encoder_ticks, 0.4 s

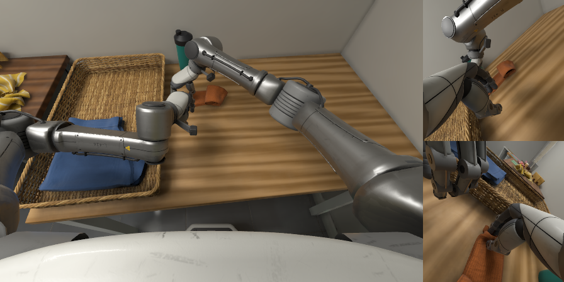R joints 64 10 -51 63 82 -69 -47, 674 115 798, 1 0 -100, -14 99 0, 15, tips 16 33 134, 25 65 136, 7 64 135, -11 64 132. L joints 49 48 -79 135 2 -84 88, 535 84 863, 25 -5 -97, -95 19 -26, 38, tips 14 -23 134, 25 -77 135, 7 -78 135, -11 -78 132. Torso joints 677. Base. Head 0 58. Camera 124 2 1361, 53 0 -85, 0 -100 0
2780,2166,1464,2761,2982,1260,1508,15,16,33,134,25,65,136,7,64,135,-11,64,132,2603,2599,1145,3588,2073,1090,3049,38,14,-23,134,25,-77,135,7,-78,135,-11,-78,132,677,0,0,2048,2049,2709

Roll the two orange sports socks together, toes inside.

2776,2171,1466,2760,2984,1259,1501,0,17,40,135,25,55,136,7,56,135,-11,55,132,2603,2600,1146,3587,2074,1091,3049,38,14,-23,134,25,-78,135,6,-77,135,-11,-78,132,677,0,0,2048,2049,2708
